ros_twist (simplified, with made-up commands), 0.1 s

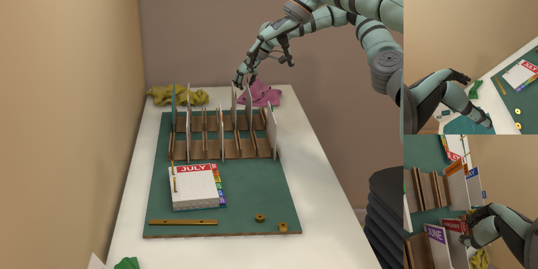R 376 -615 203, -8 -39 -92, 97 17 -16, 26, tips 13 20 104, 20 59 105, 6 58 106. L 484 -98 444, 0 0 -100, -100 0 0, 81, tips 13 10 103, 18 -89 104, 3 -90 105. Base. Camera 875 928 800, -19 -88 -44, -97 23 -3

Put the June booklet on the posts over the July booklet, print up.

right_twist: {linear: {x: -0.055, y: -0.128, z: -0.009}, angular: {x: 0.31, y: -0.29, z: -0.64}}
right_gripper: {position: 0.026}
right_thumb: {thumb_x: 0.000, thumb_y: 0.000, thumb_z: 0.000}
right_index: {index_x: 0.000, index_y: 0.000, index_z: 0.000}
right_middle: {middle_x: 0.000, middle_y: 0.000, middle_z: 0.000}
left_twist: {linear: {x: 0.000, y: 0.000, z: 0.000}, angular: {x: 0.00, y: 0.00, z: 0.00}}
left_gripper: {position: 0.081}
left_thumb: {thumb_x: 0.000, thumb_y: 0.000, thumb_z: 0.000}
left_index: {index_x: 0.000, index_y: 0.000, index_z: 0.000}
left_middle: {middle_x: 0.000, middle_y: 0.000, middle_z: 0.000}
cmd_vel: {linear: {x: 0.000, y: 0.000}, angular: {z: 0.00}}
